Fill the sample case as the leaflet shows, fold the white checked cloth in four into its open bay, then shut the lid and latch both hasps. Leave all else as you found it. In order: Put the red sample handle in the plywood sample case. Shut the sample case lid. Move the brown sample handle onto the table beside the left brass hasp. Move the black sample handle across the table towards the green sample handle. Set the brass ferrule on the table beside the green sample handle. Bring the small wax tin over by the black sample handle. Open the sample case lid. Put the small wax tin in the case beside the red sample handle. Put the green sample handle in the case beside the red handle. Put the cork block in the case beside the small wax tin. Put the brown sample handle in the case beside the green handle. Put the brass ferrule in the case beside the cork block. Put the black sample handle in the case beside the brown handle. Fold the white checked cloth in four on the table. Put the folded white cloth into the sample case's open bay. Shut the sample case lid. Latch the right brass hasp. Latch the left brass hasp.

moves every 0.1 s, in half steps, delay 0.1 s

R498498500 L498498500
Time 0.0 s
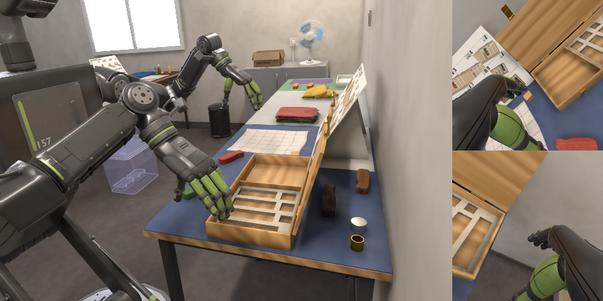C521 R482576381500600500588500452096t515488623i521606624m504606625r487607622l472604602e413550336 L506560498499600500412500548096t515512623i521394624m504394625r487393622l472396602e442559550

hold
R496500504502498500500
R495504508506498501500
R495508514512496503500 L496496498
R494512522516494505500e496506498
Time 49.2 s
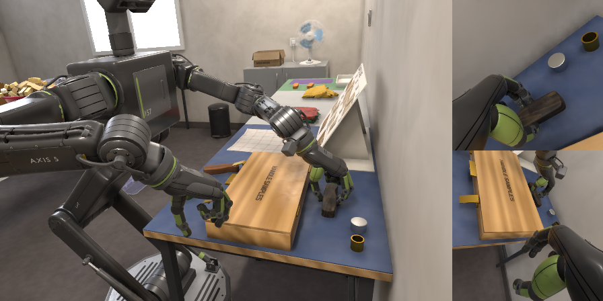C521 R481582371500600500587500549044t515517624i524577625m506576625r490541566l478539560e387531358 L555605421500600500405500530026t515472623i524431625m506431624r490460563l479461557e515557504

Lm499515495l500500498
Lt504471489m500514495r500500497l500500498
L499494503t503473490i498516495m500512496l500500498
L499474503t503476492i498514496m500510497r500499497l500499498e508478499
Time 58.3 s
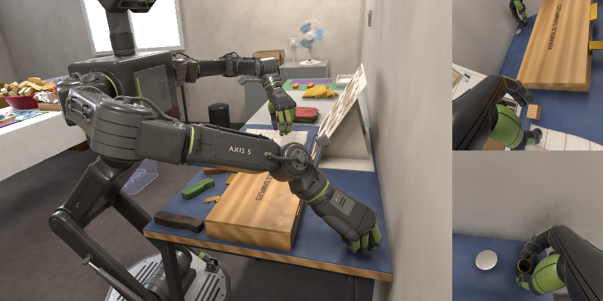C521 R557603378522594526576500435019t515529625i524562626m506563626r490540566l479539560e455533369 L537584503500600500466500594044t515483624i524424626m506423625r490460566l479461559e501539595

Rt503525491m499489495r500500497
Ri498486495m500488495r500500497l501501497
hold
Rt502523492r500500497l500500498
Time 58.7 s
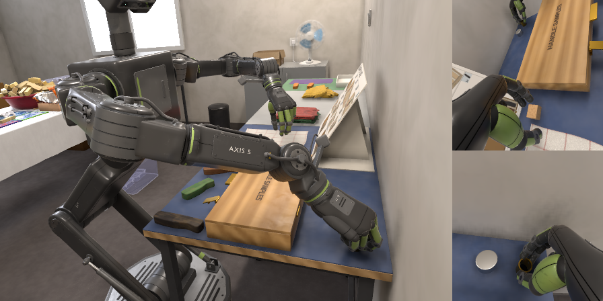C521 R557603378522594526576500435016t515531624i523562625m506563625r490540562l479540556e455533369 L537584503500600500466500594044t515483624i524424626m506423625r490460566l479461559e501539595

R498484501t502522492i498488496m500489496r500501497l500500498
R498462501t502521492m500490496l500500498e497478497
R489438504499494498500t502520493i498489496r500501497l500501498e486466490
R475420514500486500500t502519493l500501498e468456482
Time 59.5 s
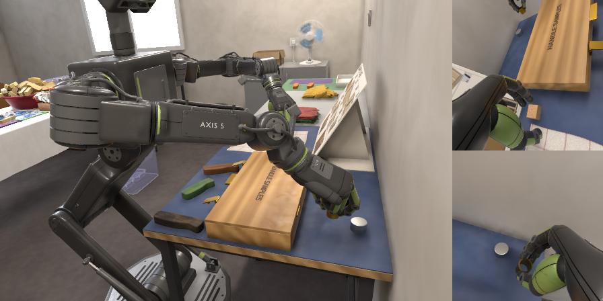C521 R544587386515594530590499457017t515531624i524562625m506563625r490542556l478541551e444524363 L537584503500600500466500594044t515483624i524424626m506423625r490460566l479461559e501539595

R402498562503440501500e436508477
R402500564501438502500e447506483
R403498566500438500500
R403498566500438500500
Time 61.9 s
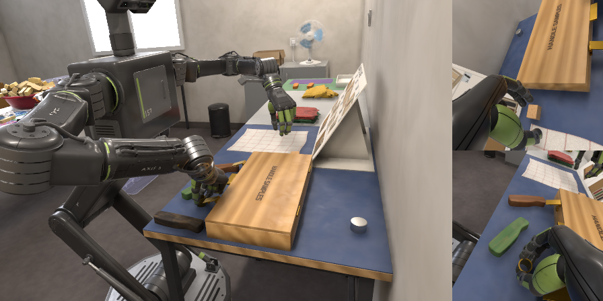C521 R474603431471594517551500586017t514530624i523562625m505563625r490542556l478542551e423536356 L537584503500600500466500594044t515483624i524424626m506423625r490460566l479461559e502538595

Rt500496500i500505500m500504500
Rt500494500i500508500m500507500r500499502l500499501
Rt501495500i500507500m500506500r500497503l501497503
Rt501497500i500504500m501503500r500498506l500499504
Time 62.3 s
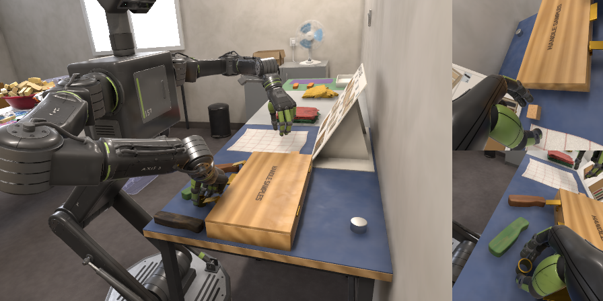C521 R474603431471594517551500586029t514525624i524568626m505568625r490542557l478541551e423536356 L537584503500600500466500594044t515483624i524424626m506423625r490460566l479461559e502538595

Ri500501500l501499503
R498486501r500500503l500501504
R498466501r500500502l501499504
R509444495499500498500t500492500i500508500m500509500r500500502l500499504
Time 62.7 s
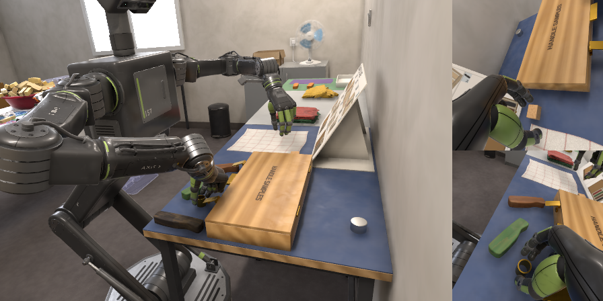C521 R474601431471594517551500586032t515523624i524571626m506570625r490540562l478540556e422536356 L537584503500600500466500594044t515483624i524424626m507423625r490460566l479461559e502538595

R525430486498502494500r500500502e499470498
R550442475497506491500r500500502l500500501e509472501
R579470460493510486500t500497500r500500502e520488501
R595492452491512482500e533494507
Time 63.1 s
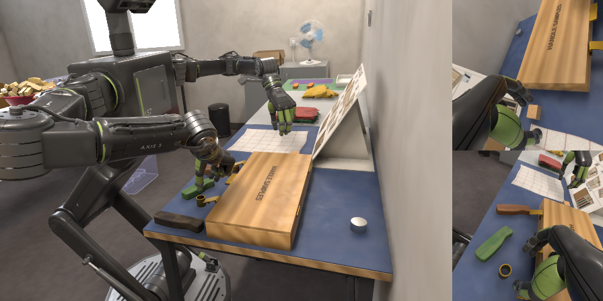C521 R483589427477596516553499585048t515516624i524578626m506579625r490540565l478539559e422531356 L537584503500600500466500594044t515483624i524424626m506423625r490460566l479461559e502537595

R601500450490514480500
R601498450489514481500
R601498450489514481500
R601498452489514481500e541494513
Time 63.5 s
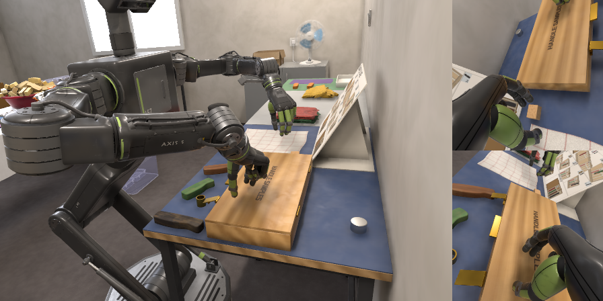C521 R505589416491599510561498579049t515515624i524579626m506579625r490540566l478539559e429530357 L537584503500600500466500594044t515483624i524424626m506423625r490460566l479461559e502537595

R600498452489514481500
R601496450487514481500
R601498450487516481500
R601498452486516480500e551500524
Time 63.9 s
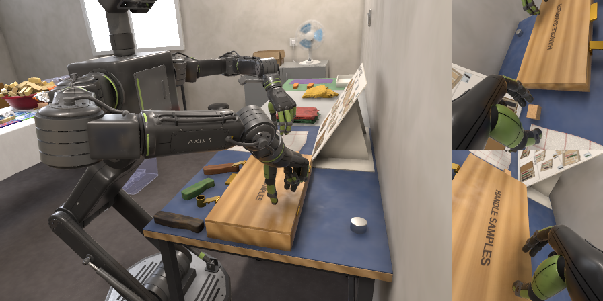C521 R528589405504600502569496572049t515515624i524579626m506579625r490540566l478539559e439530361 L537584503500600500466500594044t515483624i524424626m506423625r490460566l479461559e501537595

R601500452485514482500e555498528
R600498452483514483500
R596500454485514482500
R580504462488512485500
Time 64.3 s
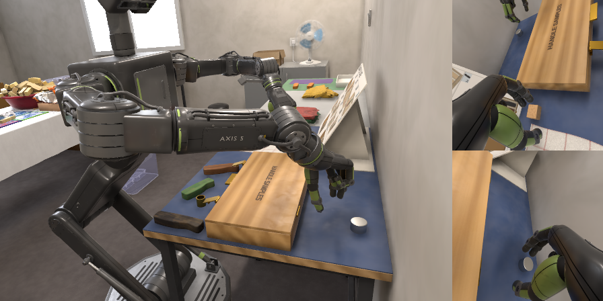C521 R550589394516598490576494565049t515515624i524579626m506579625r490540566l478539559e451531367 L537584503500600500466500594044t515483624i524424626m506423625r490460566l479461559e501537596

R554514473490510491500
R529516485493506494500
hold
R499500498
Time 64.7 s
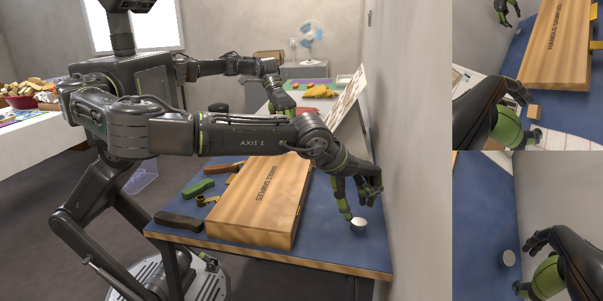C521 R561592388521596484579493561049t515515624i524579626m506579625r490540566l478539559e459534372 L537584503500600500466500594044t515483624i524424626m506423625r490460566l479461559e501537596

hold
hold
R503510514
R508520527e516506513
R508530527e514510514
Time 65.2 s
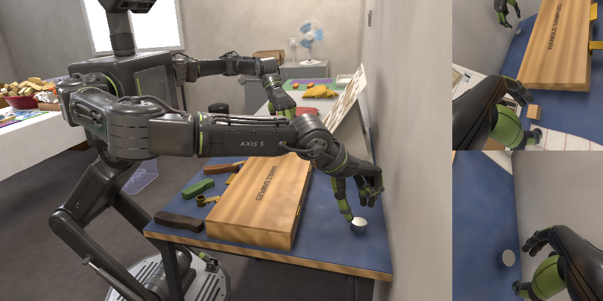C521 R561592389521596484579493561049t515515624i524579626m506579625r490540566l478539559e460535373 L537584503500600500466500594044t515483624i524424626m506423625r490460566l479461559e501537596

R504534518e513512512
R500540511
R499534503
R497522499
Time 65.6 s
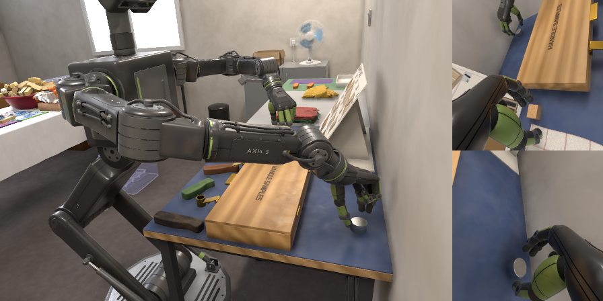C521 R563600394521596484579493561049t515515624i524579626m506579625r490540566l478539559e463537376 L537584503500600500466500594044t515483624i524424626m507423625r490460566l479461559e501537596

hold
hold
Rt500507500i500493500m500494500
Rt500513500i500487500m500488500
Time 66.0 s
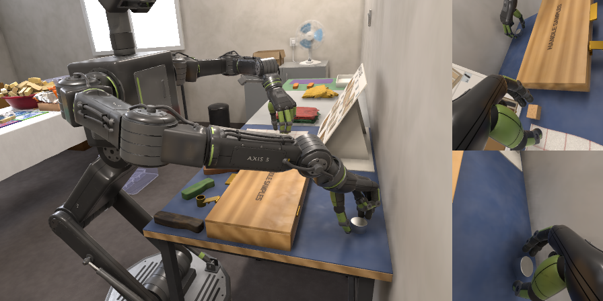C521 R563603394521596484579493561049t515515624i524579626m506579625r490540566l478539559e463539376 L537584503500600500466500594044t515483624i524424626m506423625r490460566l479461559e501537596

Rt500512500i500488500m500488500
Rt500503499i500498499m500499499
Rt501513497i499494498m500494498r500501498l501500498
Rt502526491i498488496m499488495r500500497
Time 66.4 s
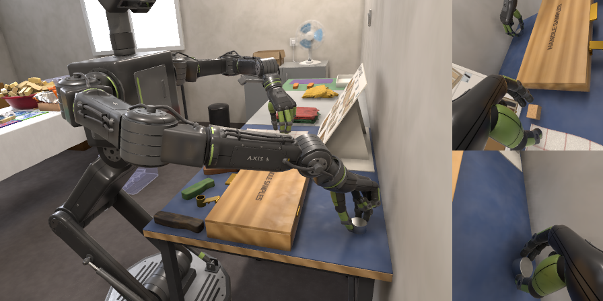C521 R563603394521596484579493561030t515524624i524568625m506570625r490540566l478539559e463539376 L537584503500600500466500594044t515483624i524424626m506423625r490460566l479461559e501537596

Rt503532488i498484495m499484494l501500497
Rr500500497
Ri498484495m500483494r500500497l501500497
Rt502528489m500484494r500500497
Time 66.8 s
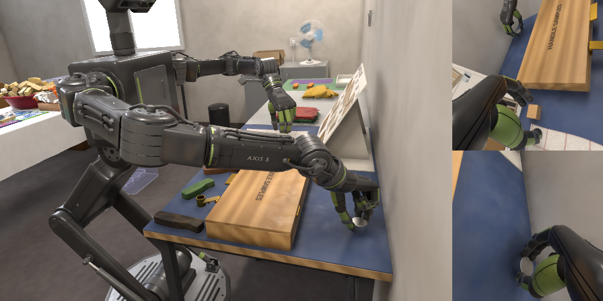C521 R563603394521596484579493561024t515528623i523566625m506569625r490540562l479539556e463539376 L537584503500600500466500594044t515483624i524424626m506423625r490460566l479461559e501537596

Rt502526491i498486496m500485495r500500497l500500498
Rt501519494i499490497m500489496r500500497l500500498 L497498497t500495500i500505500m500505500
R497490499t501517495i499491498m500490497l500501498 L492502478495498498500
R497480499t501515496i499492498m500491497r499501498 L483506455488496496500
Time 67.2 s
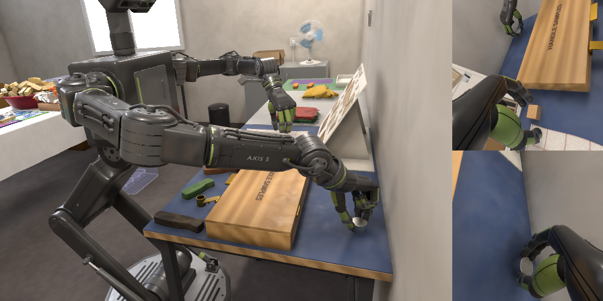C521 R563603394521596484579493561025t515527624i524566625m506569625r491540559l479539553e463539376 L537584502500600499466501594040t515481625i524426626m506426625r490460566l479461559e501537595

R497466499t501515496i499493498l500501499 L472508429482494492500t501494499i500503499m500502499
R494452500500498500500t501514496m499492497l500501499 L463510411477492489500t500500499i500501500m499500500
R478434504500492500500r500501499l500501499 L450512401472492489500t500501500m500501500
R456428508500484500500t501516495l500501499 L443514398472492487500m500500501
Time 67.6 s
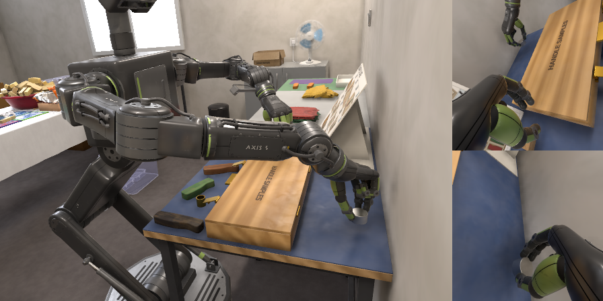C521 R562595394521596484578493562025t515527624i524566625m506569625r490541557l479541552e462536375 L531587486506599486462516591033t515477624i524429625m506428625r490460566l479461559e505541591

R424450513500472500500t501519495i499492498m500490497r500502499e443476457 L433510401471490485500
R398478519500462500500t502522493i499490497m500489496e428492450 L425508406471490485500
R385496519500458500500t502523493m500488496 L417506414472490487500t500499500
R384498522503456501500i498489497m500487496 L412502419474490486500
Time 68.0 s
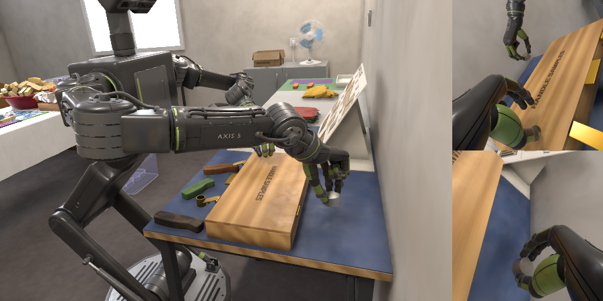C521 R545586397525596488563493578024t515527624i524565625m506569625r490542556l478542551e450531366 L517589465517593467459537583034t515478624i524429625m506428626r490460566l479461559e511557578

R384500522503456501500t501522493e424512468 L406502426475492486500
R385500524501454502500e429506475 L404502431475492486500
R385500524501454502500t501520494i498491498m500489496e433508480 L413506443478492487500
R385502524501456502500t501518495i499492498e434508484 L429516454483494489500
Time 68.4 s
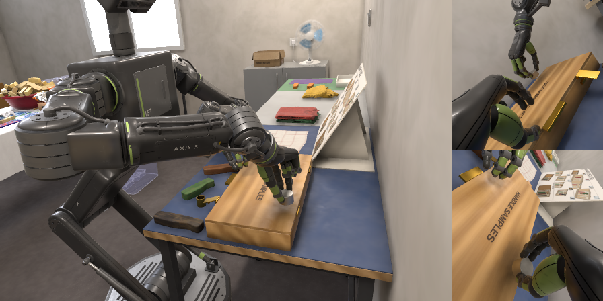C521 R521586402528596497534493594024t515527624i524564625m506569625r490543556l478542551e433533359 L497590448527583452458555572033t515477624i524429625m506428626r490460566l479461559e506581559

R385502524501456502500t501517495i499493498m500490496e433504486 L456530474491496493500
R388500525501454502500t501516496m500491497e439502491 L481540490496498495500
R388500525501454502500t501515496i499494498e442502494 L496528500
R388500525501456502500e441500496
